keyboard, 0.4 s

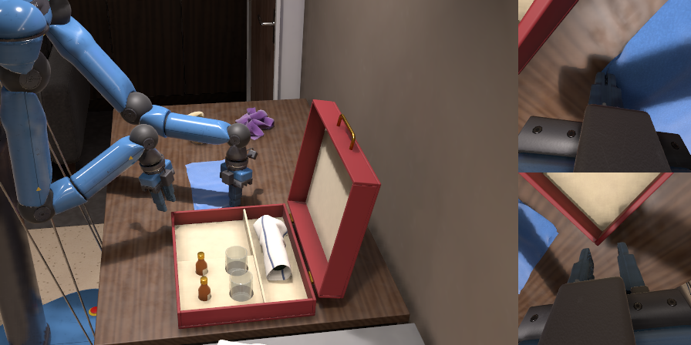R -251 1071 1543, 19 98 8, -46 16 -87, 34. L -59 1157 1674, -4 99 -9, -72 3 70, 2. Base. Camera 1172, 1 53 85, 100 -1 0

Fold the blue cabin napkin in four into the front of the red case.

L> r6 w1 k8 e8 j1 x2
